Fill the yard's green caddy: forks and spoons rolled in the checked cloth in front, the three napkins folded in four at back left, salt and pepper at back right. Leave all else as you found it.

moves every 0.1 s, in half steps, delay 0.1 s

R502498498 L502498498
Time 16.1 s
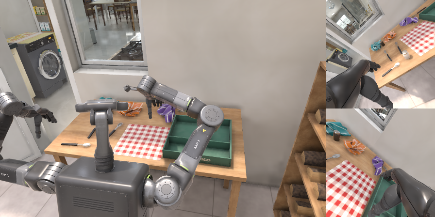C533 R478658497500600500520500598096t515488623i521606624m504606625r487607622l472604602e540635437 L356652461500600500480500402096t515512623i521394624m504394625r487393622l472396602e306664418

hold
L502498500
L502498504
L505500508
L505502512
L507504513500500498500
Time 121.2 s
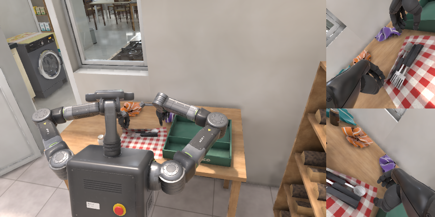C533 R486695524500600499502501600042t514518624i524575627m504573626r488574622l473574610e551657456 L431700520500600500455500411000t515453621i522442625m504444624r488448622l472445610e342655482

hold
Rt501500501i499501500
Rt501494502i498509502m500490495r500495498l500499500
Rt501483502i496517501m501478479r501480487l503485497
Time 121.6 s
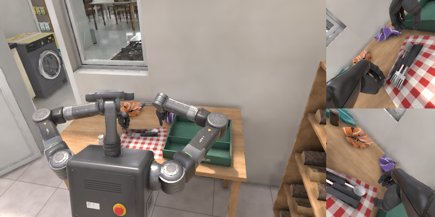C533 R486695524500600500502500600043t514517624i522576626m504574625r488575622l472577609e551657456 L431700520500600500455500411000t515453621i522442625m504444624r488448622l472445610e342655482

Rt501478500i495525498m502472461r502465463l505469483
Rt501477498i495520497m502481457r502472455l506465462
Ri497513497m501493473r502487464l504479457
Rt500492498r501498483l502493472
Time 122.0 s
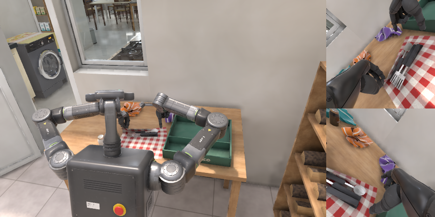C533 R486695524500600500502500600068t515491624i516604624m506544578r490539575l479539573e551657456 L431700520500600500455500411000t515453621i522442625m504444624r488448622l472445610e342655482

Rm500500496
Rr500501495l500500495
Rt500510501i500496501l500501497
R500500498t500515502i500490502
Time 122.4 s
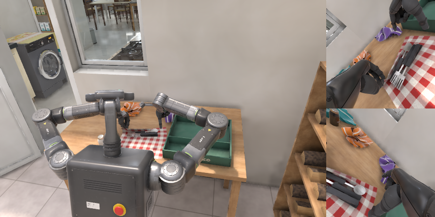C533 R486695524500600500502500600071t515488623i516606624m506544575r490539568l479538561e551657456 L431700520500600500455500411000t515453621i522442625m504444624r488448622l472445610e342655482

R500502498t500516501i500486501
R500504498t500513500i500486500
R502502498t500511500i500488500
R502504498t499513500i499488500
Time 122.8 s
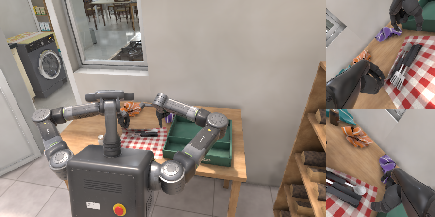C533 R486696524500600500502500600042t515509624i516587625m506544574r490540567l479539560e551658456 L431700520500600500455500411000t515453621i522442625m504444624r488448622l472445610e342655482

R502504500t499514500i499487500
R500506500t500511500i500488500
R500506500t500509500i500488500
R500506498t501500500i501496500r500500499l500500499
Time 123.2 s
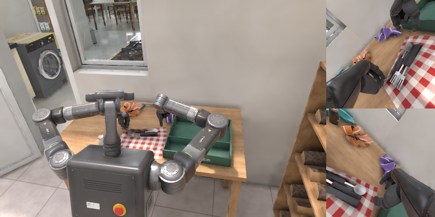C533 R486697525500600500502500600022t515522625i515574625m506544574r490540567l479539560e551658456 L431700520500600500455500411000t515453621i522442625m504444624r488448622l472445610e342655482

R502506498t501510498i501488498m500500498r500500497l500500498
R502506500t500502500i499497500m501500500r500500499l500500499
R502506500t500507499i500493499
R502506500t499498501i499502501m500500501r500500501l500500501
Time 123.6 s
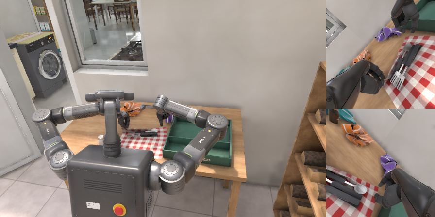C533 R486698525500600500502500600012t515528624i515566625m506544573r490540565l479539559e551659456 L431699520500600500455500411000t515453621i522442625m504444624r488448622l472445610e342655482

R502506500t500498500
R502508500
R500508500t500499500
R500508498
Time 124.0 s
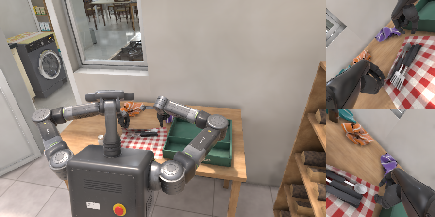C533 R486700525500600500502500600014t515526624i515567626m506544574r490540566l479539559e551660456 L431699520500600500455500411000t515453621i522442625m504444624r488448622l472445610e342655482

R500506498
R502506498
R502504500
R502504500
